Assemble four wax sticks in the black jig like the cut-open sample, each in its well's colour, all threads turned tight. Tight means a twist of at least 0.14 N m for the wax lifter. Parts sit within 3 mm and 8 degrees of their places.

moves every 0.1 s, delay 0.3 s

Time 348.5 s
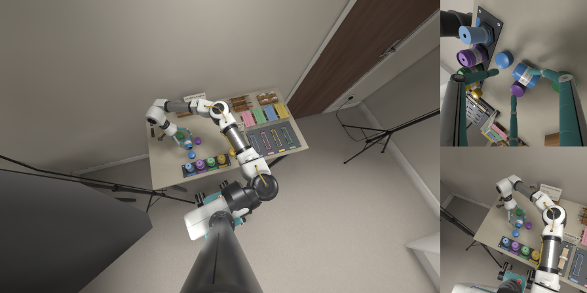C569 R447733341541590483477528593077t500455700i539523699m461523699e505653346

R499509498
hold
hold
hold
R500499499
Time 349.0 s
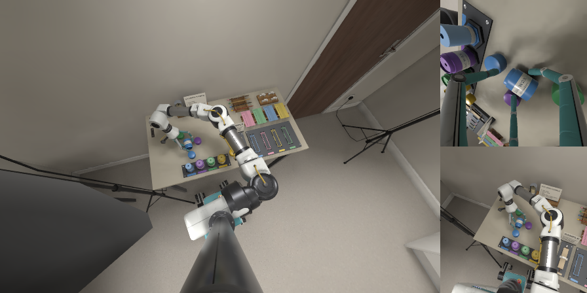C569 R447743341541590483477528593077t500455700i539523699m461523699e504657345

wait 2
Rt500506500i495497500m505497500
Rt500511500i491494500m509494500
Rt500504500i495497500m504497500
Rt500508498i490494498m510494498
Rt500503500i497498500m503499500
Rt500503500i496498500m503498500
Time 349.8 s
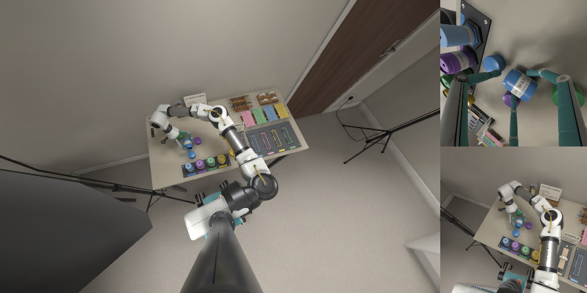C569 R447743341541590483477528593062t500463700i532519700m467519699e504657345

Rt500505500i491496499m509496499
Rt500510497i484492496m515492496
R500495498t500499500i498501500m503500500
R500487498t500494501
R500478499499505503500t500493502i498504500m503504501
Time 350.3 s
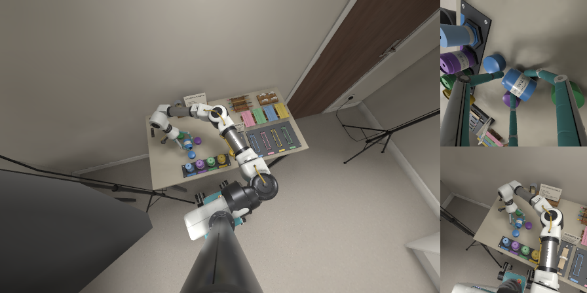C569 R447743341541590483477528593054t500470699i531515699m468516699e504657345

R501470499497512510500
R498469496493524518500i496501500m504501500
R491475489488535525500m505500500
R483485482481543529500t500501500i495499500m505499500
R478494478474547529500m505498499
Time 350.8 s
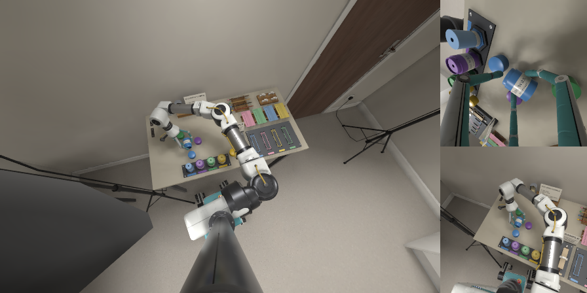C569 R447737341534592479482528594059t500466700i532518700m468519700e508655347

R475500476468547527500i494498499m505498499e576560501
R474503475462545524500i494498499m506498499e569570491
R475506477460540521500i493498499e557573482
R478508480462532517500m506498499
R483510485469523513500i492497498m507498498
